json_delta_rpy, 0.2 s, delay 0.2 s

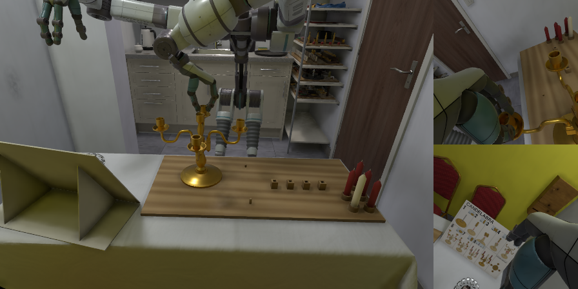R 605 -509 484, 0 0 -100, 100 0 0, 119, tips 21 -14 152, 30 130 154, 6 130 155. L 488 -102 238, 4 1 -100, 45 -90 1, 17, tips 22 -39 153, 35 -75 154, 9 -77 154. Base. Camera 1419 96 565, -88 -14 -46, -16 99 1

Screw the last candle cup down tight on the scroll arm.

{"left": {"position": {"x": 0.2, "y": 0.0, "z": 0.3}, "rotation": {"roll": -1.0, "pitch": -0.2, "yaw": 15.3}, "grip": 0.17, "thumb": {"thumb_x": -0.1, "thumb_y": 1.3, "thumb_z": -0.7}, "index": {"index_x": 0.3, "index_y": -1.5, "index_z": 0.3}}}
